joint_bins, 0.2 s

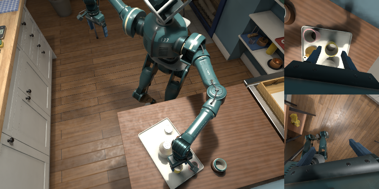R joints 15 119 21 122 -45 102 -141, 261 -324 1186, 0 0 -100, 0 -100 0, 110. L joints 96 48 -104 55 -91 80 -111, 587 473 944, 9 17 -98, 88 -47 0, 65. Torso joints 385. Base. Camera 825 452 1918, -41 -33 -85, -60 80 -3

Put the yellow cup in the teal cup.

128 128 128 128 128 128 128 255 122 127 128 127 127 122 131 150 128 128 128 128
